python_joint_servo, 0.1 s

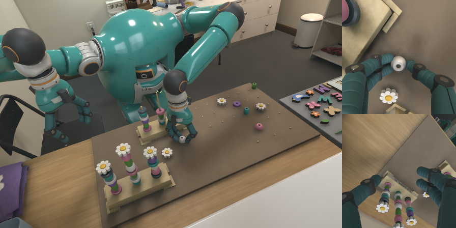R joints 7 111 50 109 116 -104 -85, 401 -382 215, -1 1 -100, -54 84 1, 60, tips 0 -39 145, 12 38 147, -12 38 146. L joints 138 27 -100 85 -70 71 107, 481 -87 33, 0 0 -100, 90 43 0, 21, tips 0 20 146, 12 -17 147, -12 -18 147. Torso joints 310. Base. Camera 909 -345 581, -67 35 -65, 55 83 -12
right.servo_j([0.118, 1.941, 0.865, 1.905, 2.021, -1.816, -1.489])
right.gripper.move(0.060)
right.move_thumb(0.000, -0.039, 0.145)
right.move_index(0.012, 0.038, 0.147)
right.move_middle(-0.012, 0.038, 0.146)
left.servo_j([2.412, 0.472, -1.746, 1.484, -1.230, 1.231, 1.863])
left.gripper.move(0.021)
left.move_thumb(0.000, 0.020, 0.146)
left.move_index(0.012, -0.017, 0.147)
left.move_middle(-0.012, -0.018, 0.147)
torso.move(0.310)
base.move(0.000, 0.000, 0.000)

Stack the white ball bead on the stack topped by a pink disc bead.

right.move_middle(-0.012, 0.038, 0.147)
left.servo_j([2.407, 0.471, -1.749, 1.484, -1.235, 1.225, 1.863])
left.gripper.move(0.005)
left.move_thumb(0.000, 0.018, 0.145)
left.move_index(0.012, -0.017, 0.146)
left.move_middle(-0.012, -0.016, 0.147)
